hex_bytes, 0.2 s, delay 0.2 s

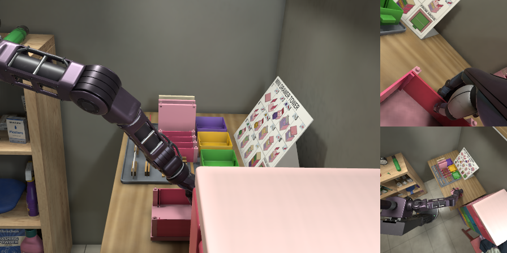R 54 685 960, 6 100 -1, 99 -6 10, 0, tips 13 33 105, 21 45 105, 6 44 105, -8 35 49, -18 35 44. Base. Camera 1525, 2 42 91, 100 -5 0

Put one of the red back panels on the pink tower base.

80180D75D800800800ED67FF7BD7FE8028387FD7FF83B800800800800800800800800800800
